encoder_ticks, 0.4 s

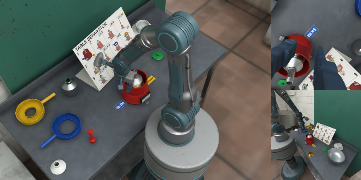R joints 9 4 144 -7 21 76, 376 -66 230, 18 -8 -98, 96 20 17, 40. Torso joints 223. Base. Camera -122 645 1442, 28 -49 -82, -87 -49 0
2150,2097,3683,1965,2285,2916,40,223,0,0,2048

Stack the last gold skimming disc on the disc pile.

2400,2119,3716,2233,2258,2334,40,223,0,0,2048
